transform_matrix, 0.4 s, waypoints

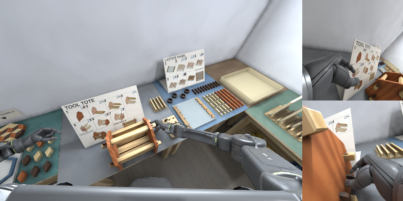R 440 16 57, -23 80 -55, 95 30 3, 11, tips 12 22 105, 13 54 106, 6 36 61, -8 34 55, -18 32 50. L 331 484 200, 7 -94 -32, -99 -11 9, 8, tips 12 -25 105, 13 -53 105, 5 -36 62, -8 -33 56, -18 -33 50. Base. Camera 129 3 737, 63 1 -78, 2 -100 0
right matrix: -0.192 0.954 -0.229 0.440 0.521 0.297 0.800 0.016 0.831 0.034 -0.555 0.057; gripper: 0.011; thumb: 0.012 0.022 0.105; index: 0.013 0.054 0.106; middle: 0.006 0.036 0.061; ring: -0.008 0.034 0.055; little: -0.018 0.032 0.050
left matrix: 0.120 -0.990 0.075 0.331 -0.315 -0.109 -0.943 0.484 0.942 0.089 -0.325 0.200; gripper: 0.008; thumb: 0.012 -0.025 0.105; index: 0.013 -0.053 0.105; middle: 0.005 -0.036 0.062; ring: -0.008 -0.033 0.056; little: -0.018 -0.033 0.050
base: 0.000 0.000 0.000

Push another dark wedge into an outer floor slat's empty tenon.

right matrix: -0.192 0.954 -0.229 0.440 0.522 0.297 0.800 0.017 0.831 0.034 -0.555 0.067; gripper: 0.012; thumb: 0.013 0.020 0.105; middle: 0.005 0.036 0.062
left matrix: 0.119 -0.990 0.075 0.331 -0.315 -0.109 -0.943 0.484 0.942 0.089 -0.325 0.200; gripper: 0.007; thumb: 0.012 -0.025 0.104; ring: -0.008 -0.033 0.055
